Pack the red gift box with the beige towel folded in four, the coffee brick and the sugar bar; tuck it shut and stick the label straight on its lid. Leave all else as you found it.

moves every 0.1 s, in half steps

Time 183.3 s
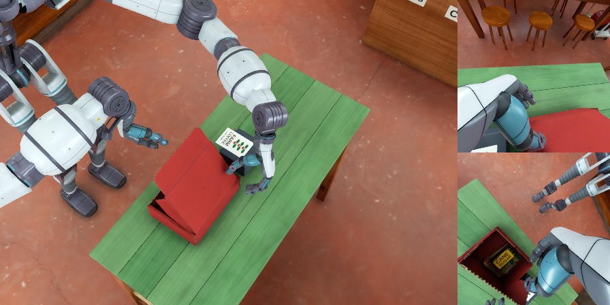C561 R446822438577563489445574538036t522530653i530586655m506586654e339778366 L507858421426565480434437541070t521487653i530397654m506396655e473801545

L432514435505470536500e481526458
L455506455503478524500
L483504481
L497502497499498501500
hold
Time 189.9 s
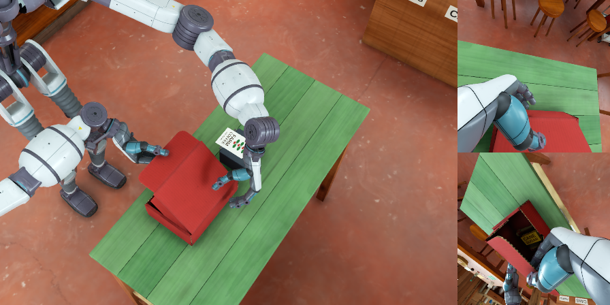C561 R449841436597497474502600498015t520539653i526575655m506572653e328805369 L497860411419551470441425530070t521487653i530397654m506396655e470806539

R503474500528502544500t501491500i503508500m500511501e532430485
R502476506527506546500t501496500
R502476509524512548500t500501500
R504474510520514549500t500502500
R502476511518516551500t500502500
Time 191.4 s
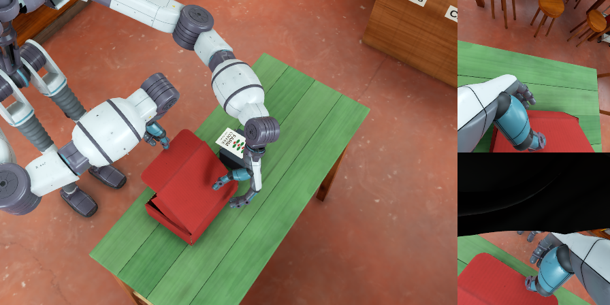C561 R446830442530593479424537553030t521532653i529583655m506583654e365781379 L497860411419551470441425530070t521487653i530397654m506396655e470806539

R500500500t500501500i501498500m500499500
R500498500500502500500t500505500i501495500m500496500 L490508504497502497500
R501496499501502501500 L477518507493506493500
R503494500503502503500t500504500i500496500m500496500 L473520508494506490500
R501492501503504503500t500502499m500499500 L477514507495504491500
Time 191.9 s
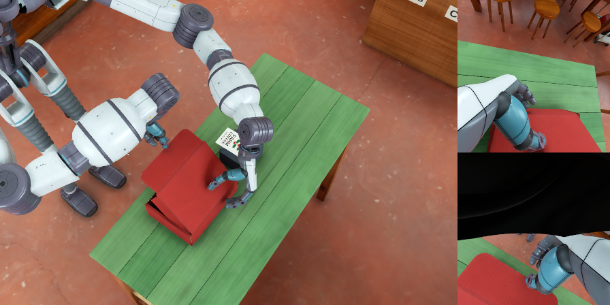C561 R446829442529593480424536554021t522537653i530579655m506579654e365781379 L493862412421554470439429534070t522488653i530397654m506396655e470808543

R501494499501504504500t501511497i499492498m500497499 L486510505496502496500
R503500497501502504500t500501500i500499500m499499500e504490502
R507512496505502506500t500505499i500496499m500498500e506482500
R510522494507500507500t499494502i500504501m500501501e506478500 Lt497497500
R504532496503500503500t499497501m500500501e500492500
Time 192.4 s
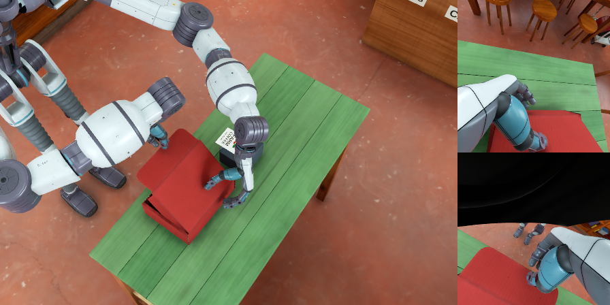C561 R447831442524595482424530557013t522542652i530574654m506577654e366778380 L491863412422554470438430536072t523490653i530397654m506396655e470810545

R497532503496500496500i500503501e495504497 Lt497496500
R493522504 Lt497496500
Lt497497500
hold
hold
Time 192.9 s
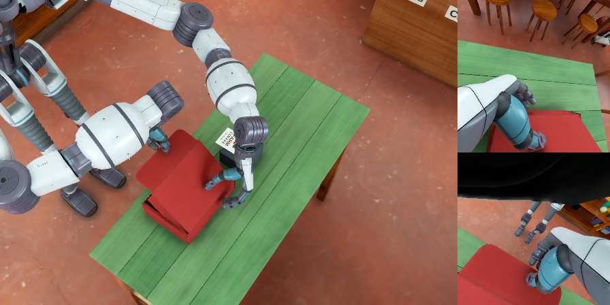C561 R447835442526595480424533557018t521539653i530577655m506577655e365779379 L491863412422555470438430536069t521487653i530397654m506396655e470810545

R501504499499500499500t500501500i500498499m500498499
R501504499497500497500t500504500i500494499m500494499
Rt500504500i500495500m500494500
R501502499499500496500t500504500
R503504500t500505500i500502500m500501500 Lt498499499
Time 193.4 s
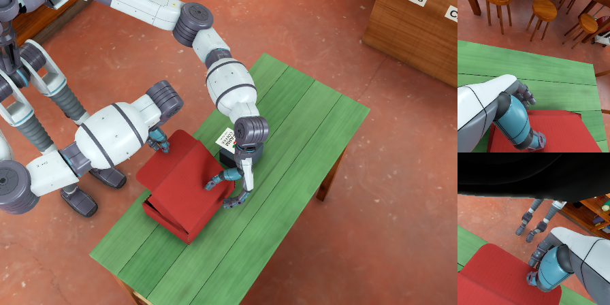C561 R447836442528594479425535556011t521542653i530573655m506573655e365779379 L491863413422555470438430536069t521486653i530397654m506396655e470810545

R503504500497500497500t501505499i500496499m500497499
R503508500495500494500t502516495i500488496m500493497
R500512500492500488500t503526489i499481493m501488495 Lt499500500
R496522501487500482500t503528488i499480492
R496530501482500476500m501488495 Lt498501500
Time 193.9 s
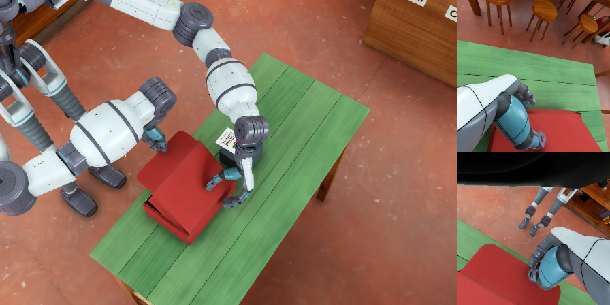C561 R447838442537589473429546553000t522556649i529568653m506570654e363779378 L491863413422555470438430535067t523484653i530397654m506396655e470810545

R499532499479500473500t502512495i500487495m500493497 Lt496503500
R501526499479500470500t502505499i500490497m500496499
R503526497479500470500t501501500i500493497m500498499e488500492 Lt496504500
R506528495481500472500t501498502i500495499m500499500 Lt495504500
R512530492486500478500t501494502i499497499 Lt495505500
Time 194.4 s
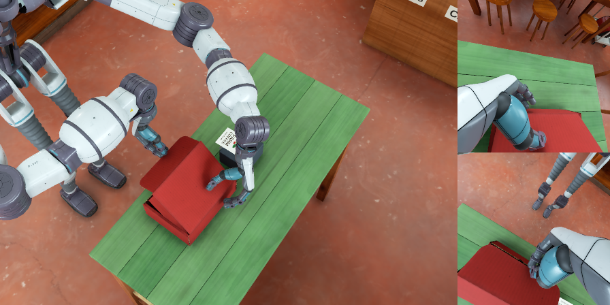C561 R447845441557570457444572541000t521556649i530569654m506568653e360780376 L492863413422554470438430535067t523484653i530397654m506396655e470809545

R515532490491500487500t501493503i499498500m500500501
R518530487 Lt494506500
R519530486 L494504500t494506500
R521528484t501498501m500498499 Lt494507500
R519526486t501499500i500497499m500499499 Lt494506500
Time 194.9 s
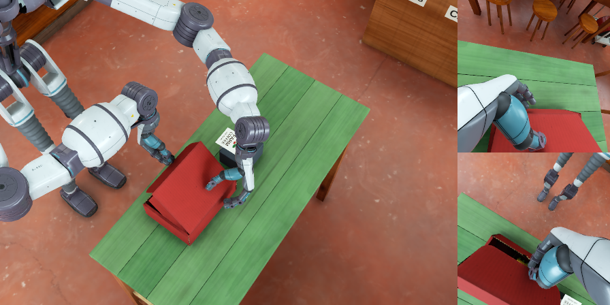C561 R451852438561564454448577538000t521552651i529568654m506568654e360784377 L492863412422554470438430535069t522487653i530397654m506396655e470809545

R512516489t500493503i500502501m500502501
Rt500492503 Lt494504500
Rt500491503m500502501
Rt500491503 Lt495502499
L496504501t495502499
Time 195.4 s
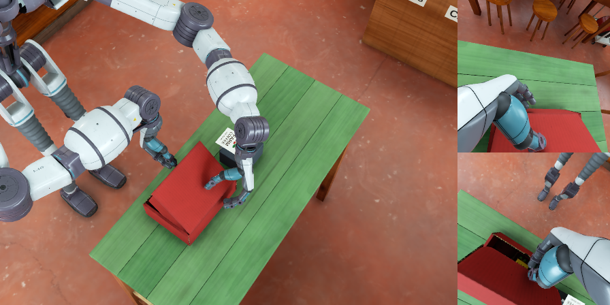C561 R453854437561564454448576538001t521549653i529570655m506570655e360785377 L491863412422554470438430535072t521489654i530397654m506396655e470809545

R503508497t500492502 L491504502496502493500t495501499
R503514495501502501500 L489506502491502487500
R502518496503502503500 L484508503490502485500
R502516496503502503500 L481510503490504485500t495500500
R500518497503502503500 L483510502490502485500t495500500
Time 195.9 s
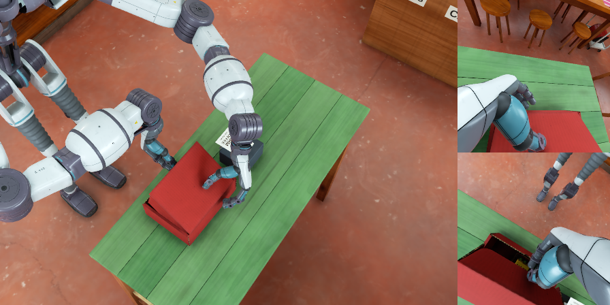C561 R452858437560566454447575540003t522547653i529570655m506570655e360787377 L490863413426559468433438541072t521489653i530397654m506396655e470811551

R499520499 L486510502490500485500e499506533
R499520501 L486512502489502488500t495499500e500506530
R497518503t500493502 L489510502489502488500
R497518503 L490512504492500488500
R499512501 L489510502492500488500t495499499
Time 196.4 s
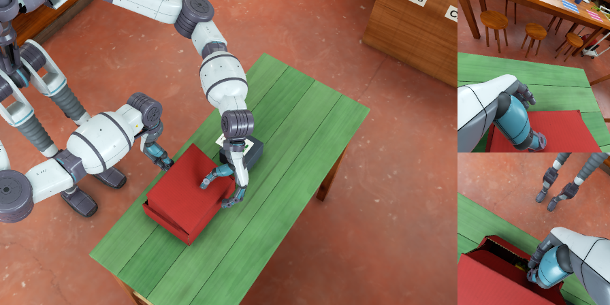C561 R451863438559567455447574541003t522546654i529570655m506570655e360790378 L489864414432564463427449545071t521488654i530397654m506396655e470812557

R496510501t499494501 L489512502494500490500
R496510501t499494501 L489514502495500491500
R499508501 L493512501494500490500
R499508501 L493512501494500490500
L490512501493500493500
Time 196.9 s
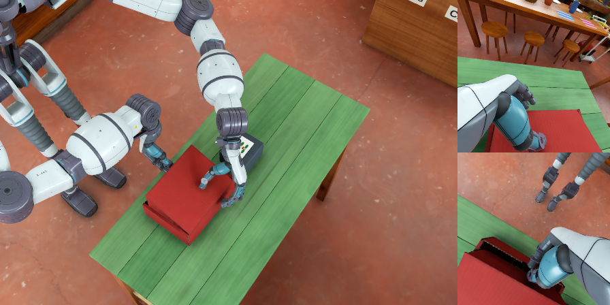C561 R450866439559567455447574541003t522546653i529570655m506570655e359792378 L488864414437566460424456548070t522487653i530397654m506396655e470813561

R500502500 L491512502493500493500
R500502500t499493501 L491514502494500490500
R500502500 L492514499495500491500t494501500
Rt498493501 L493514501496500493500
hold
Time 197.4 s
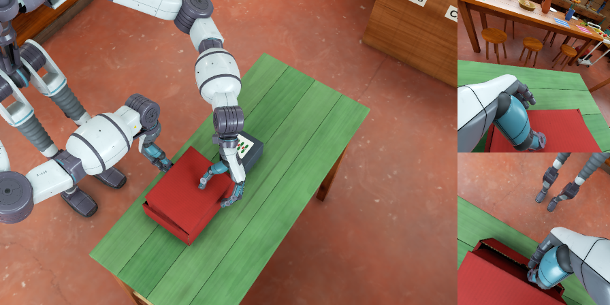C561 R449867439559567455447574541002t522547653i529570655m506570655e359792378 L487865414440567457422462550069t522486653i530397654m506396655e469814564

Rt498492502 L493512498
Lt493502500
R501498499 L493512498
R494490505t498491502 L492512499496500496500t493502500
R485484510 L490514501495498491500
R481480512t499491502 L489514502494498490500t493503500
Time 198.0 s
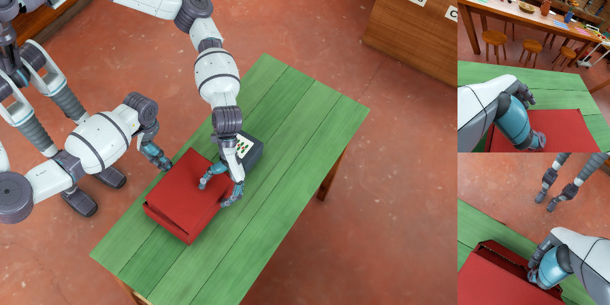C561 R447865441559567455447574541004t521545653i529570655m506570655e359792378 L487865415442568456421465550069t521486653i530397654m506396655e469815565

R480480507 L489512502492500488500
R477480499t501502500e488482489 L491508502494500490500
R475478487t501506499 L494508502494500490500
R476476479t501507499 L496508504491500490500t497500500
R476478476 L494512502491500490500t498500500
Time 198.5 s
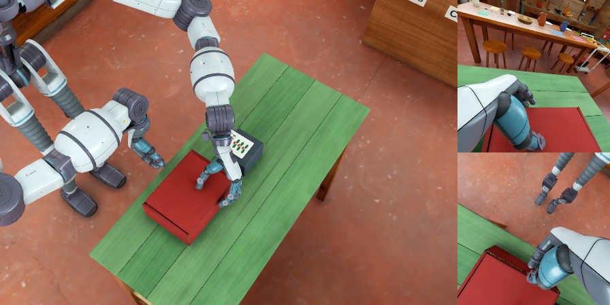C561 R441859439559567455447574541006t521544654i529570655m506570655e354788374 L486867415448570451418475552072t519489654i530397654m506396655e468817569

R478476475 L494510502494500490500t498499500
R479478476 L494508502494500490500t499499500
R483484481 L494510502491500490500t499499499
R491492487 L494512500492500491500e495510515
L494514500495500494500t498499499
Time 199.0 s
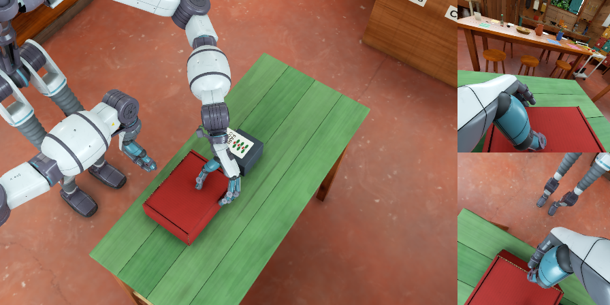C561 R436854434559567455447574541003t521546654i529570655m506570655e347785370 L485867416453571447417484553071t522488653i530397654m506396655e467819573

R500500497
R501500499
Lt495498500
hold
hold
R517496480514520504500t500498500i500502500m500503500 L509474486499498496500t498495500i500504500m500504500
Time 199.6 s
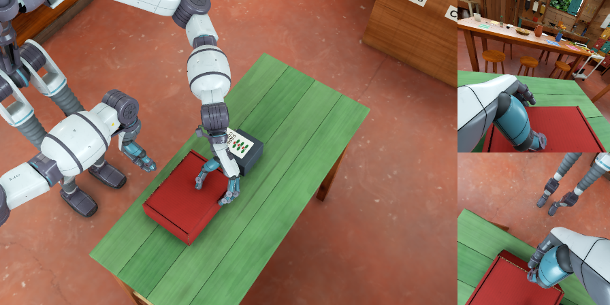C561 R436854434559567454447574541003t521546654i529570655m506570655e347785370 L485867416453570447417485553071t523488653i530397654m506396655e467819574

R532494458528540505500t500494500i500506500m500506500 L521440484t498492500i500507500m500507500
R540490449534548505500t500491500i500509500m500509500 L518432511498498489500t501490500i500510500m500510500
R537492451534548505500t500491500i500509500m500509500 L501454552500496482500t501489500i500511500m500511500e503476558
R537490451534546505500 L485470583501496477500t500490500i500511500m500511500
R537490451531546505500e486508496 L481476597500496476500t500491500i500505500m500505500
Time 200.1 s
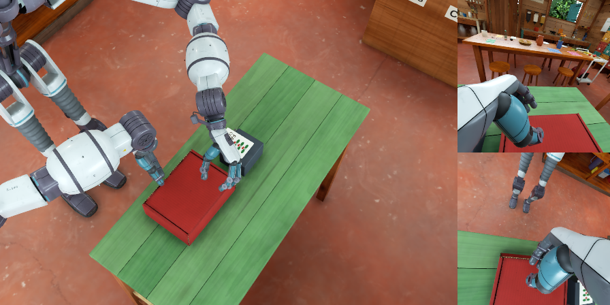C561 R444852421536583457469554578024t521536654i529580655m506580654e343788369 L487854424464576445414496551043t521474653i530411655m506410655e468813583

R536494450531548505500e490508498 L478488599500496476500t500498500i500505500m500505500
R537494448534548505500e492512499 L481496594500496476500t500498500m500503500
R537494448534546505500 L485504588502494472500t500498500
R534496448531546505500 L486514584502494463500t501494499i500504499m500502499
R534494448531546505500 L487522579503492455500t500501500i500501500m500501500
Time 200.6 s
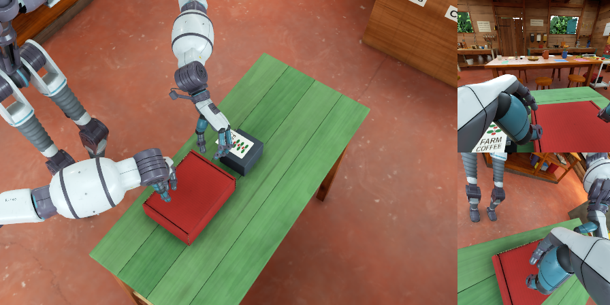C561 R453851409513595473507526596025t521535654i529581655m506581655e341791369 L484853449490582444413520546032t521469653i530416654m506415654e460813608

R534494448532546503500 L487528573502490448500t500500501
R534496448532548503500 L487536567502490445500t500492499i500505499m500503499e448538553
R533496447531546505500 L492540563502490442500t500500501i500499500m500499500e448540546
R527498455525538504500 L495546563502488442500t500501500m500499500e444544542
R522500467518530503500 L494552566502488442500e442546537
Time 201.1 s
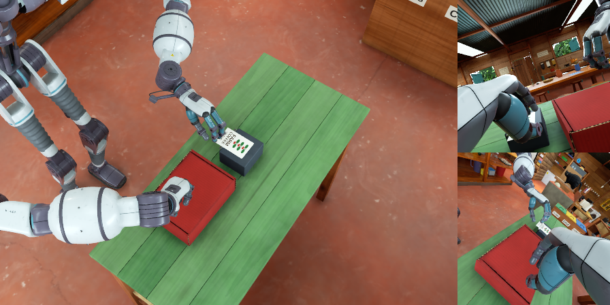C561 R461849396502600499546500589025t521535654i529581655m506581655e341796371 L484862468537576447430561538030t521467653i530417654m506416654e447823623

R511498482510516499500 L494552566502488442500e444542533
L495548561501490446500e452538524
R500500500 L496532538499494466500
R500504500499500501500
L503504500500498497500
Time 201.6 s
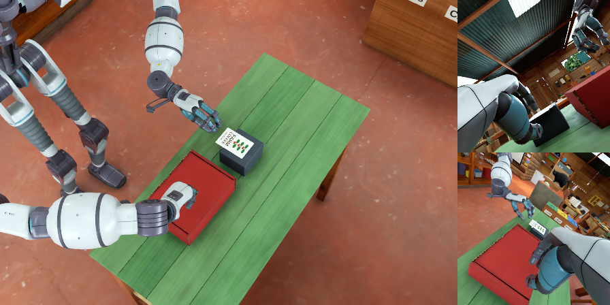C561 R463849394502600503553496585025t521535654i529581655m506581655e341797371 L485870481566557451454582534032t521469653i530416654m506416654e437830629

R500502500500500500500 L501504499
hold
hold
R500500500
L509504495
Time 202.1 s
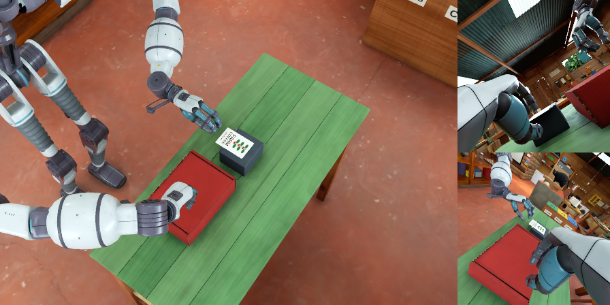C561 R463849394502600503553496585025t521535654i529581655m506581655e341797370 L485870481566557451454582533032t521469653i530416654m506416654e437830628

L525506483
L533506477
L531502478
L528502481
L527500482
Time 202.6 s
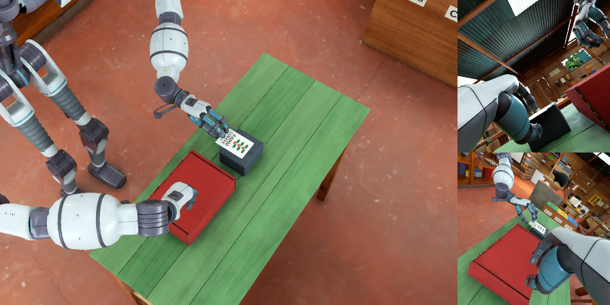C561 R463849394502600503553497585025t521535654i529581655m506581655e341797370 L492871475566557451454582533032t521469653i530416654m506416654e438833624

L521500487e511500485
L509500492
L501500499
hold
hold
hold
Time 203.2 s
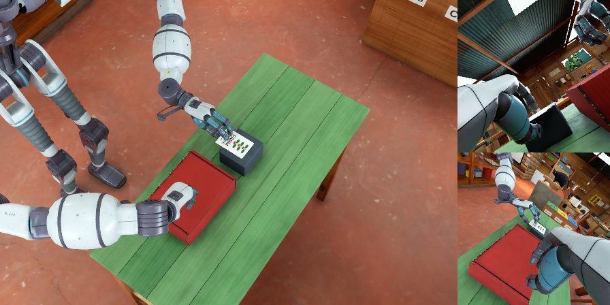C561 R463849394502600503553496585025t521535654i529581655m506581655e341797371 L495871474566557451454582533032t521469653i530416654m506416654e440833622

Lt500498500i500501500m500501500
Lt500495500i500504500m500504500
Lt500495500
Lt500495500i500504500m500505500
Lt500496500i500504500m500505500
Lt500496500i500504500m500505500
